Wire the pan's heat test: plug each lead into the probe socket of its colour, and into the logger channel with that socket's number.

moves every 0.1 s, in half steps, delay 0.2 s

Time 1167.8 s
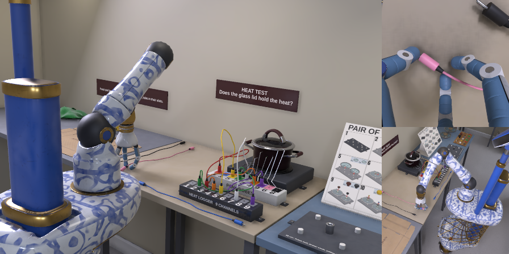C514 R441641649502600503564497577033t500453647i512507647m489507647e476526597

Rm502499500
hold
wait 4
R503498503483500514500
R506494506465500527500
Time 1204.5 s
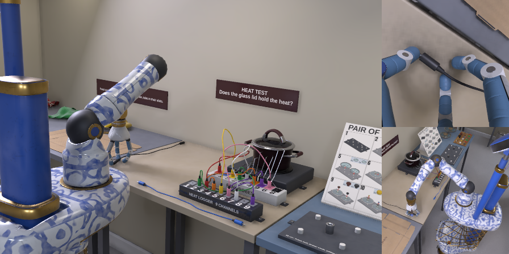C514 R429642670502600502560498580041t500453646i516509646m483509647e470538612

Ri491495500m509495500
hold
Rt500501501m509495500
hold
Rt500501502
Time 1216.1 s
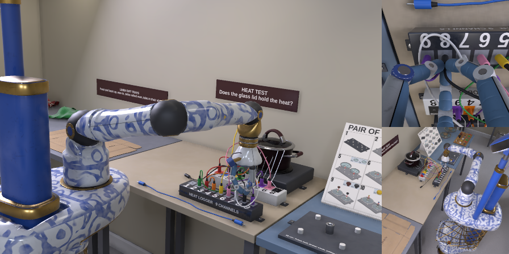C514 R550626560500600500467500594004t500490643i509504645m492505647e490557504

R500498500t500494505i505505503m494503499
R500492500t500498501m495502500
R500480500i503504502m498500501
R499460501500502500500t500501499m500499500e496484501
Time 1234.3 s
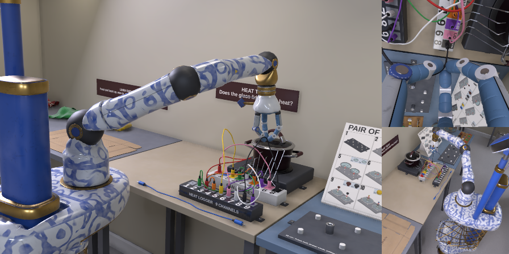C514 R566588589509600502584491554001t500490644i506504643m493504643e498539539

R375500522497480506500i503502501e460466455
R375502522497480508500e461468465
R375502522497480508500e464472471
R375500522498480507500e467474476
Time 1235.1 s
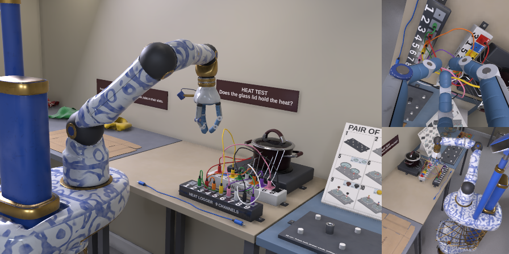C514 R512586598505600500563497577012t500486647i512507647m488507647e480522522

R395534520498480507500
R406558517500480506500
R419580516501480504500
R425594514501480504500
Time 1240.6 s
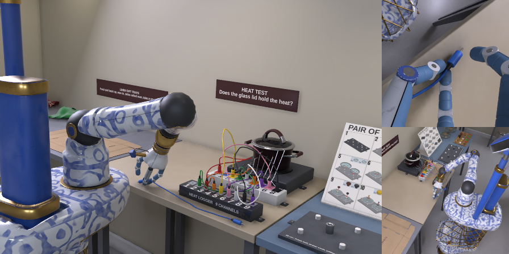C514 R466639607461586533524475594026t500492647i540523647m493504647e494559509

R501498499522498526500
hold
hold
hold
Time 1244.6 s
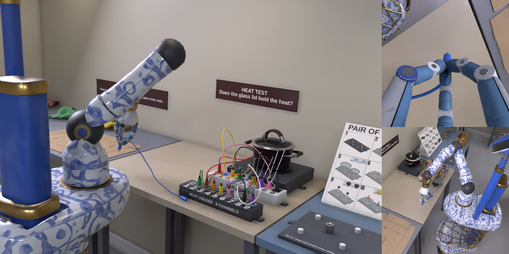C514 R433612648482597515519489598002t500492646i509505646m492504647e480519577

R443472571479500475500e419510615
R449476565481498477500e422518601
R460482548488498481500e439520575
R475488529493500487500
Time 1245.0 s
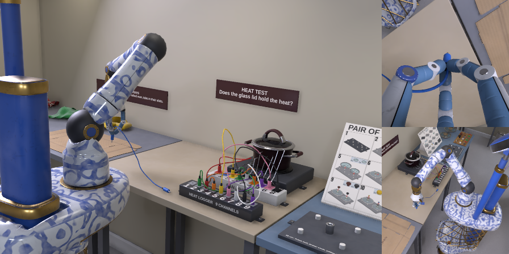C514 R422606663500600499518501598002t500492646i509505646m492505647e464521601

R488494511497500494500
hold
hold
hold
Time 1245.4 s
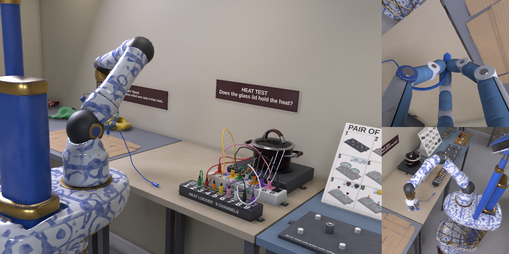C514 R417604668508599493518506598002t500492646i509505646m492505647e458523607

R500500500
R501500499
R511500495500506500500
R527502488503516500500
R554506473504532502500
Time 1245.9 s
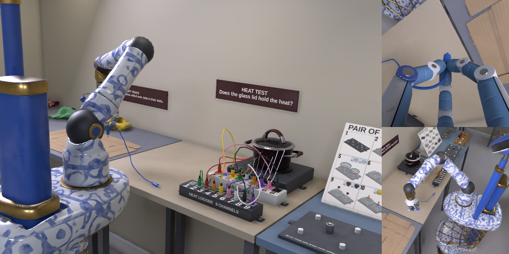C514 R418604668508599493519505598002t500492646i509505646m492505647e459523607

R580508460504548502500e536472439
R602510450506558500500e537470426
R612514446506564500500e532468420
R615514444504568502500e525470421
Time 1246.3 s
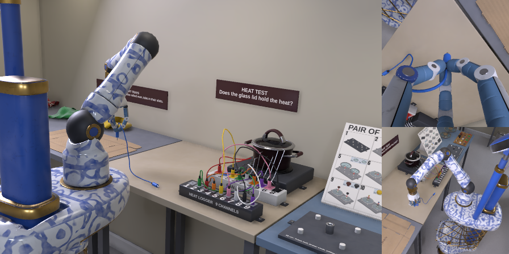C514 R431606662505600495544502590002t500492646i509505646m492505647e463518599

R615514444504570502500e518474425
R615514444503570500500e515480431
R615512444501568501500e510486438
R611506439501568501500e506486439
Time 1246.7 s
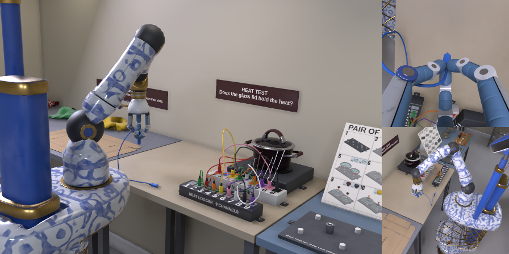C514 R458609649502600497586500552002t500492646i509505646m492505647e470511578

R605498434501568501500e497482439
R593486420501568501500e483476436
R584476412501568501500e471472434
R579468406500568503500e462470440
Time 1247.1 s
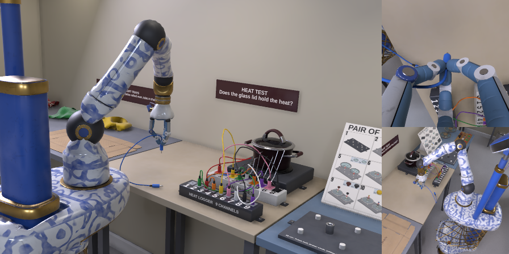C514 R478610637499600498599502510002t500492646i509505646m492505647e470509568

R576464403498568504500e459474448
R572468402497568503500e462480457
R566476401497568503500
R555502410496568504500
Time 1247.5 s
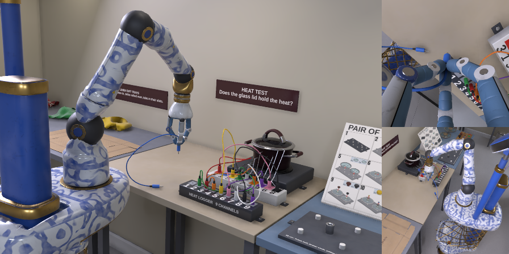C514 R495603617495600500592504461002t500492646i509505646m492505647e463503555

R545532422496566504500
R530558444496560504500
R515572464496552504500
R505568482497542503500e540520498
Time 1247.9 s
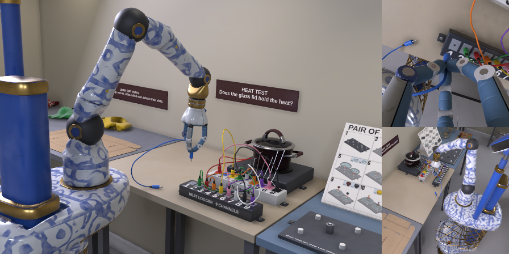C514 R507606598492600501562506422002t500492646i509505646m492505647e460502549

R502554493499532501500e533518499
R501534499499520501500
R500520500497512500500
R499508501499506499500
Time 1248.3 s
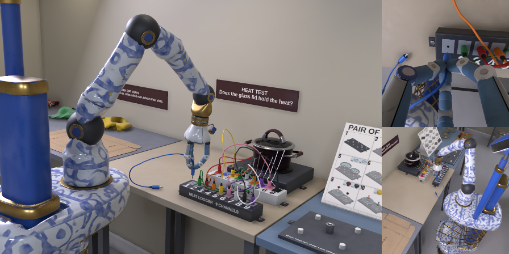C514 R508619595490599502537506407002t500492646i509505646m492505647e468506549

hold
hold
hold
hold
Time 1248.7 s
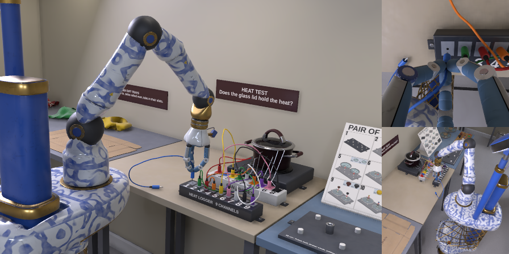C514 R508621595490600502533505406002t500492646i509505646m492505647e469506550

R501504501
R504508504
R504510504
R501510501
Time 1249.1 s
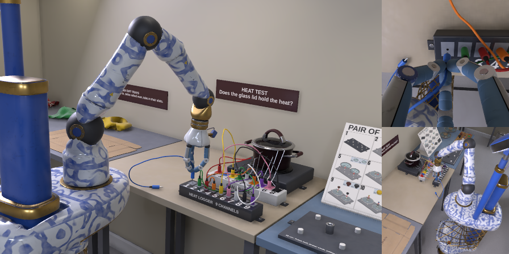C514 R508621595490600502533505406002t500492646i509505646m492505647e469507550

R500510500
R500508500
hold
hold
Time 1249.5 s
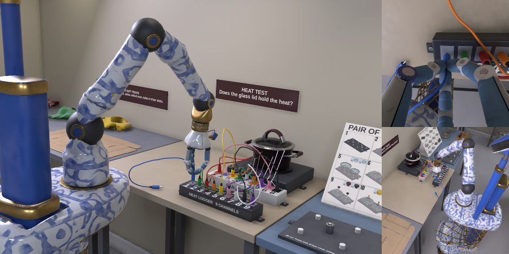C514 R508624596490600502533505406002t500492646i509505646m492505647e471508550

R497504500499500490500
R496508501498500483500
R494516503498500486500t500500501i500499501m501499500
R497524503497500491500i500499502
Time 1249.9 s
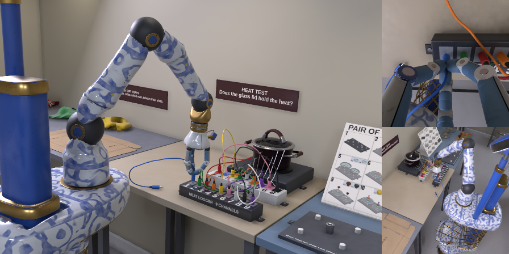C514 R508624596496600501533502406002t500492646i509505646m492504647e469506552

R500524500i499499503m502499500
R500524500m503499500
R500514500t500502499i497498501
R500510500t500502498i496498500m505499499
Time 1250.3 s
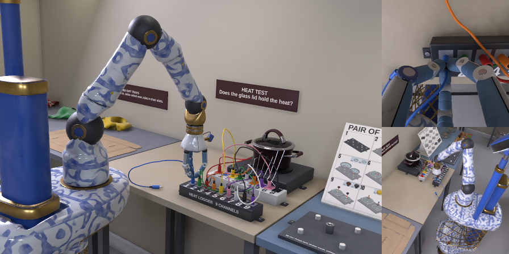C514 R508627596500600500533500406003t500491647i509505648m492504647e469506554

R500502500
R500496500
R500496500t500503499i500501496m502500498
Ri503503498m503500497
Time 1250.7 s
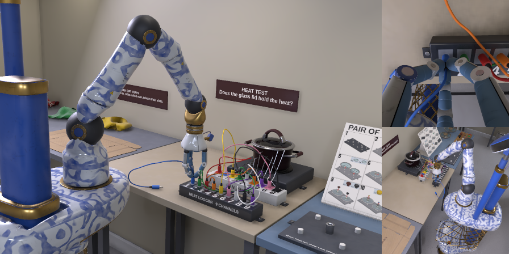C514 R508626596500600500533500406003t500491647i509505649m492504648e468506554

Rt500505499i505505498m504500495
Rt500505499i502502497m505499495
Rt500496500i499499500m497501501
Rt500492499i500499500m494502501
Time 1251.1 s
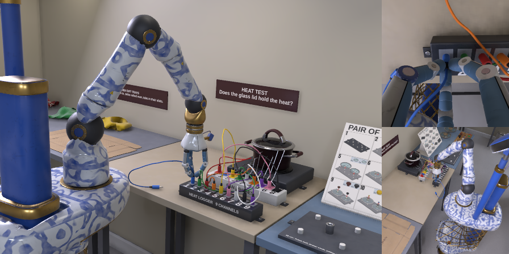C514 R508626596500600500533500406005t500492647i512508647m493505646e468506554

Rt500491499m493502502
Rt500496500m496502501
Rm499500500
Rt500502500m501500500
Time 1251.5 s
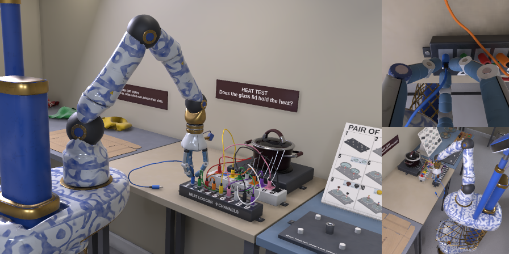C514 R508626596500600500533500406014t500485646i512507646m487507647e468506554

hold
R500498500
R501486501
R501472501e485492490
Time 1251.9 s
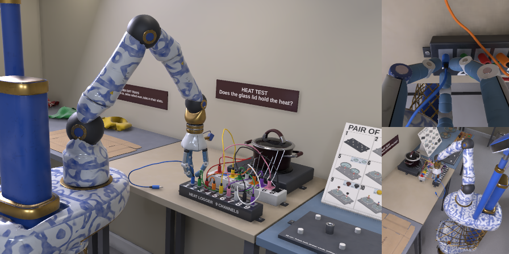C514 R508626596500600500533500406013t500486646i512508646m488507647e468506554

R500450500e471484486
R499430499
R500418500
R501416501
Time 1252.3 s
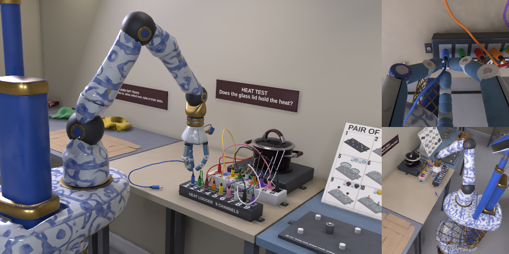C514 R508616596500600500533500406013t500486646i512508646m488507647e461502552

R501414501
R500414500
R500412500
R501416499
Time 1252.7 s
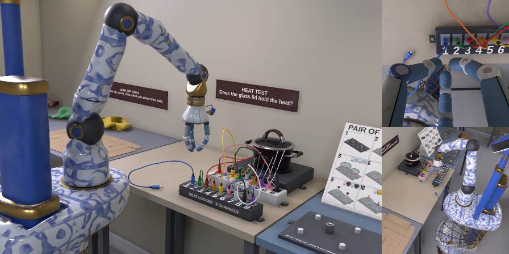C514 R508597596501600500534500406013t500486646i512508646m488507647e449497553

R503434500
R503454500
R501476499
hold
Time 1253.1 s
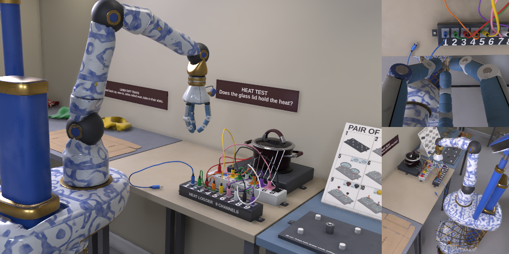C514 R508584596501600500534500406013t500486646i512508646m488507647e443496555

hold
hold
hold
hold
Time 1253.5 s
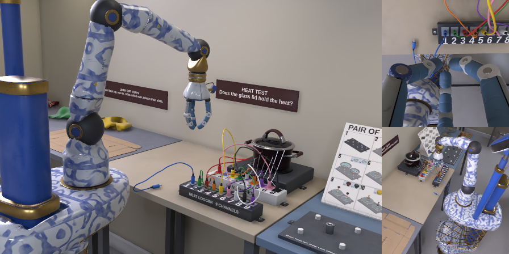C514 R508582596500600500534500406013t500486646i512508646m488507647e442495555

hold
B500499500
B499495500
B498489500
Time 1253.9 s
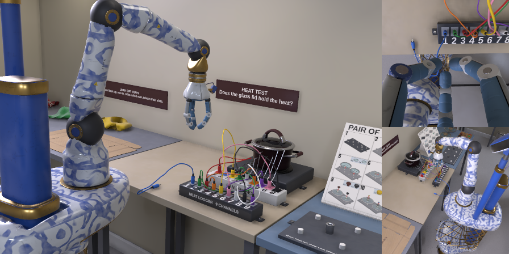C514 R508582596500600500534500406013t500486646i512508646m488507647e442495555

B497481500
B496474500
B494469500
B493464500
